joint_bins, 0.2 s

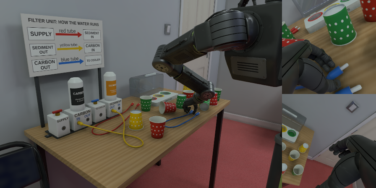R joints 24 136 2 103 133 -69 11, 380 -379 572, 0 0 -100, 100 0 0, 81, tips 13 -10 103, 18 89 104, 3 90 105, -11 90 102, -24 88 86. L joints 73 2 -124 96 23 -76 147, 444 -71 14, 15 -26 -95, -95 -31 -6, 24, tips 13 -21 105, 20 -58 105, 6 -57 106, -8 -33 56, -18 -33 50. Torso joints 728. Base. Camera -306 743 418, 81 -52 -27, -54 -84 1

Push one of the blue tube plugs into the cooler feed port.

127 128 128 127 128 128 128 255 128 128 128 128 128 128 128 128 128 128 128 128 128 128 128 127 129 129 128 128 128 127 76 128 128 128 128 128 128 128 128 128 128 128 128 128 128 128 127 128 128 128
